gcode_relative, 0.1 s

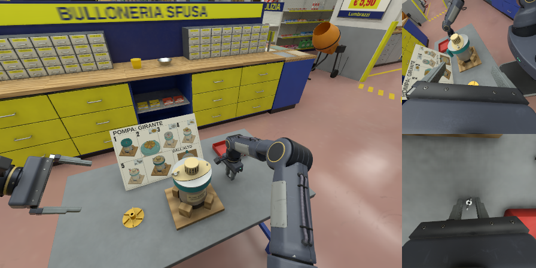R 608 -325 14, 1 0 -100, 97 26 1, 30. L 424 210 349, 8 -86 -51, -90 15 -40, 110. Camera 58 -22 738, 78 -20 -60, -26 -97 0

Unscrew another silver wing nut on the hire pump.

T1 G91 G1 X-0.2 Y0.0 Z14.8 A0.0 B0.0 C0.0 S40.0
